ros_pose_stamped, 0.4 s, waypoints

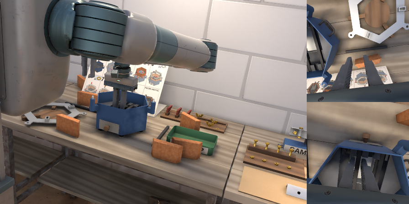R 561 -54 79, 0 0 -100, -1 100 0, 16. L 658 161 187, 0 0 -100, 0 100 0, 30. Base. Camera -499 -587 589, 88 32 -35, 38 -92 11
right_pose: {position: {x: 0.5611, y: -0.0536, z: 0.0792}, orientation: {x: 0.004, y: -1.000, z: 0.000, w: 0.000}}
right_gripper: {position: 0.0164}
left_pose: {position: {x: 0.6575, y: 0.1605, z: 0.1873}, orientation: {x: 0.001, y: 1.000, z: -0.001, w: 0.000}}
left_gripper: {position: 0.0304}
base: {forward: 0.0000, left: 0.0000, turn_left: 0.000}

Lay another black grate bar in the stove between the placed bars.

right_pose: {position: {x: 0.5621, y: -0.0734, z: 0.1443}, orientation: {x: 0.005, y: -1.000, z: 0.000, w: 0.000}}
left_pose: {position: {x: 0.6600, y: 0.1584, z: 0.1694}, orientation: {x: -0.169, y: 0.986, z: 0.003, w: -0.001}}
base: {forward: -0.0001, left: 0.0000, turn_left: 0.000}
